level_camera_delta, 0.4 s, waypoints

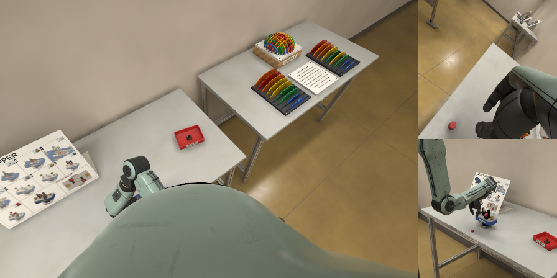R -333 853 189, -1 100 0, -79 -1 -61, 9, tips 20 36 148, 21 77 150, 8 51 86, -13 48 78. Base. Camera 988, 0 85 53, 100 0 0

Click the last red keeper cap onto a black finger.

R503564491500500499501t500500500i500500500m500501503r500500501 B500500500
